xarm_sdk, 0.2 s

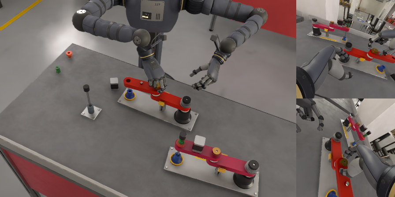R 600 56 163, 0 0 -100, 77 64 0, 44, tips 15 17 124, 24 76 125, 6 77 125, -10 40 66, -21 39 59. L 530 227 143, 13 -76 -64, -99 -17 0, 56, tips 15 -11 124, 24 -82 126, 6 -82 125, -10 -40 66, -22 -40 59. Base. Camera 1448 40 1077, -64 -1 -77, -8 100 5
right.set_servo_cartesian([600.3, 55.9, 163.4, 179.8, -0.1, 130.0])
right.set_gripper_position(392)
right.move_thumb(14.7, 17.4, 124.2)
right.move_index(23.8, 76.4, 125.2)
right.move_middle(6.0, 76.9, 125.3)
right.move_ring(-10.0, 40.4, 66.2)
right.move_little(-21.2, 39.1, 59.3)
left.set_servo_cartesian([529.8, 226.5, 143.3, 180.0, -50.3, -80.3])
left.set_gripper_position(499)
left.move_thumb(15.3, -11.0, 124.3)
left.move_index(23.6, -82.1, 125.5)
left.move_middle(5.9, -82.4, 125.5)
left.move_ring(-10.1, -39.9, 66.1)
left.move_little(-21.8, -39.5, 59.1)
base.move(0.0, 0.0, 0.0)

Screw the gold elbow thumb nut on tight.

right.set_servo_cartesian([600.5, 56.1, 166.2, 179.8, -0.1, 129.0])
right.set_gripper_position(495)
right.move_thumb(14.7, 8.4, 124.2)
right.move_index(23.8, 84.4, 125.2)
right.move_middle(6.0, 84.9, 125.3)
right.move_ring(-10.0, 40.6, 65.8)
right.move_little(-20.9, 39.0, 59.4)
left.set_servo_cartesian([529.4, 227.0, 143.3, 180.0, -50.3, -80.4])
left.set_gripper_position(495)
left.move_thumb(15.5, -11.0, 124.4)
left.move_index(23.6, -81.6, 125.5)
left.move_middle(5.8, -82.3, 125.5)
left.move_ring(-10.2, -40.2, 65.5)
left.move_little(-21.8, -39.7, 59.1)
base.move(0.2, 0.0, 0.0)
